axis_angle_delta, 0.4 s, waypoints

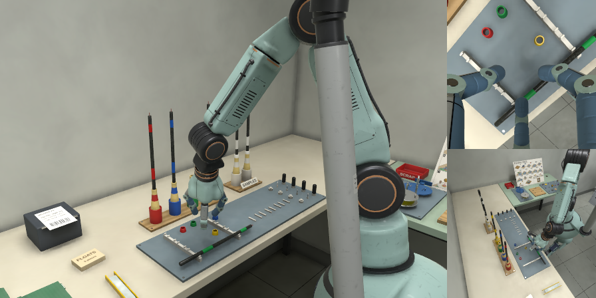R 333 156 95, 27 -19 -95, -94 -27 -21, 45, tips 0 -30 147, 26 15 147, -26 16 147. Base. Camera -342 762 603, 67 -67 -33, -71 -71 1

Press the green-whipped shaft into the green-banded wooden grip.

position: -3.8 1.6 -2.5; rotation: 0.53 0.59 -0.60 22.0; gripper: 4.5; thumb: 0.0 0.0 0.0; index: 0.0 0.0 0.0; middle: 0.0 0.0 0.0
base: 0.0 0.0 0.0
